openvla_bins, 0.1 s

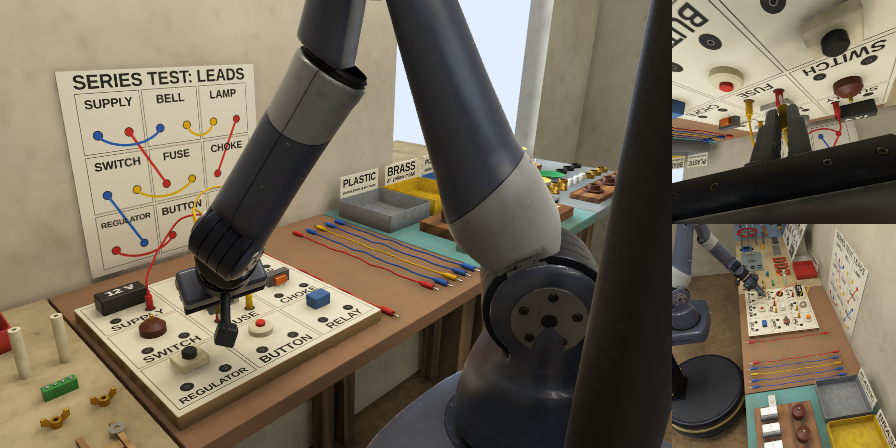R -178 120 766, -25 45 86, -88 26 -40, 10. Base. Camera 467, 0 -94 -34

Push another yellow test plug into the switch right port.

117 132 131 126 129 136 0 128 128 128
